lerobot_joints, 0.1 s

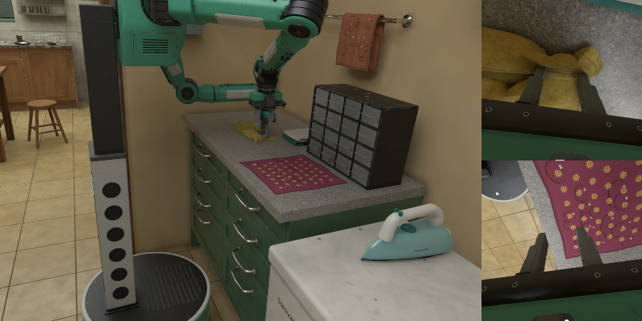R joints 90 51 -124 126 -111 63 -6, 414 -235 1099, 0 0 -100, 100 -7 0, 40. L joints 24 -4 -15 70 2 -94 12, 608 118 933, 0 0 -100, -5 -100 0, 44. Torso joints 935. Base. Camera -186 -1394 1485, 38 85 -38, 92 -39 5
{"right_j1.pos": 90.5, "right_j2.pos": 50.9, "right_j3.pos": -124.4, "right_j4.pos": 125.6, "right_j5.pos": -111.2, "right_j6.pos": 62.9, "right_j7.pos": -6.4, "right_grip.pos": 37, "left_j1.pos": 23.6, "left_j2.pos": -4.1, "left_j3.pos": -14.7, "left_j4.pos": 70.2, "left_j5.pos": 2.3, "left_j6.pos": -94.0, "left_j7.pos": 12.3, "left_grip.pos": 40, "t1.pos": 934.6, "forward.pos": 0.0, "left.pos": 0.0, "turn_left.pos": 0.0}

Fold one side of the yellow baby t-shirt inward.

{"right_j1.pos": 90.5, "right_j2.pos": 50.9, "right_j3.pos": -124.4, "right_j4.pos": 125.6, "right_j5.pos": -111.2, "right_j6.pos": 62.9, "right_j7.pos": -6.4, "right_grip.pos": 37, "left_j1.pos": 23.6, "left_j2.pos": -4.2, "left_j3.pos": -14.7, "left_j4.pos": 69.8, "left_j5.pos": 2.3, "left_j6.pos": -93.6, "left_j7.pos": 12.3, "left_grip.pos": 40, "t1.pos": 934.6, "forward.pos": 0.0, "left.pos": -0.1, "turn_left.pos": 0.0}
